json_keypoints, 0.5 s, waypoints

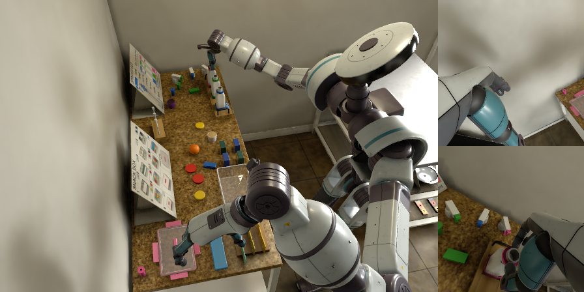R 399 -964 160, 5 13 -99, -11 -98 -14, 20, tips 24 30 134, 26 85 135, 9 55 79. L 664 446 633, 0 0 -100, -100 0 0, 119, tips 21 14 152, 30 -130 154, 6 -130 154. Base. Camera 707 831 1398, -12 -67 -73, -98 21 -3
{"right": {"points": [393.5, -979.8, 278.9, 401.6, -944.2, 162.8, 397.2, -983.4, 157.3], "thumb": [24.2, 29.8, 133.7], "index": [25.9, 84.9, 134.9], "middle": [8.7, 55.2, 79.4]}, "left": {"points": [663.9, 446.4, 753.0, 594.2, 446.5, 633.1, 733.2, 446.4, 632.9], "thumb": [21.4, 13.5, 151.9], "index": [29.9, -129.6, 153.6], "middle": [5.8, -130.1, 154.5]}, "base": [0.0, 0.0, 0.000]}

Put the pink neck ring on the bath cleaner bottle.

{"right": {"points": [393.8, -979.5, 270.2, 401.1, -951.5, 153.1, 398.4, -975.7, 149.7], "thumb": [24.5, 34.5, 131.2], "index": [26.6, 79.6, 133.5], "middle": [8.7, 55.3, 79.3]}, "left": {"points": [663.9, 446.2, 752.9, 594.2, 446.4, 633.1, 733.2, 446.3, 632.8]}}
